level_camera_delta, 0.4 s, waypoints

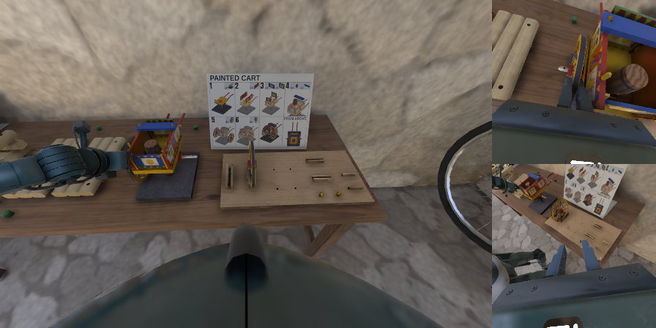R 392 170 216, -58 64 51, 65 -1 76, 30. L -367 414 392, -2 70 72, 100 -1 4, 9. Base. Head 0 48. Camera 545, 0 74 67, 100 0 0

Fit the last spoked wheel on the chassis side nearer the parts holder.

R500500500 L500500500500500500515 B500500500
